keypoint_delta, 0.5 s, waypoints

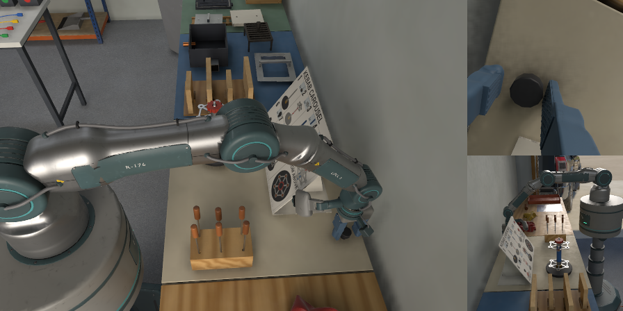R 319 925 495, 0 100 -1, -99 0 -16, 48. Base. Camera 944, 0 75 66, 100 -1 0

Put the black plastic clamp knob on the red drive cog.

R501500500456500494541500507 B500500500
